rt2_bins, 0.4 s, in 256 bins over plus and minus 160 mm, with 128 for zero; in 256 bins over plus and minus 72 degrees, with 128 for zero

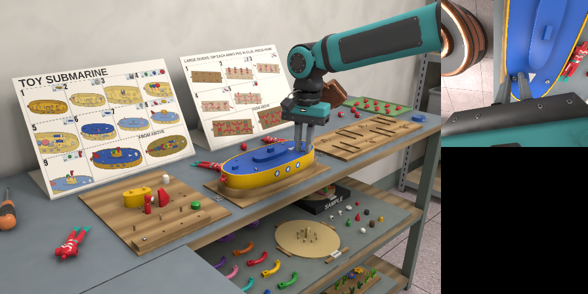R 591 -171 68, 0 0 -100, 100 4 0, 16. Base. Camera 255 755 460, 50 -78 -38, -84 -54 -1

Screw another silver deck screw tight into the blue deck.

0 128 128 128 128 128 212 217 128 128 128
